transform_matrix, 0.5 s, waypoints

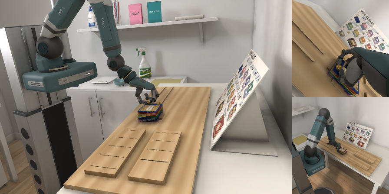R 452 164 57, 6 1 -100, 93 36 6, 0, tips 8 36 106, 27 58 108, 7 45 69. Base. Camera 992 -650 414, -53 79 -31, 84 53 -9
matrix: -0.361 0.931 0.055 0.452 0.933 0.361 0.014 0.164 -0.007 0.057 -0.998 0.057; gripper: 0.000; thumb: 0.008 0.036 0.106; index: 0.027 0.058 0.108; middle: 0.007 0.045 0.069
base: 0.000 0.000 0.000

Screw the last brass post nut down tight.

matrix: -0.360 0.931 0.055 0.452 0.933 0.360 0.013 0.164 -0.008 0.056 -0.998 0.057; thumb: 0.018 0.043 0.103; index: 0.023 0.049 0.104; middle: 0.007 0.045 0.068
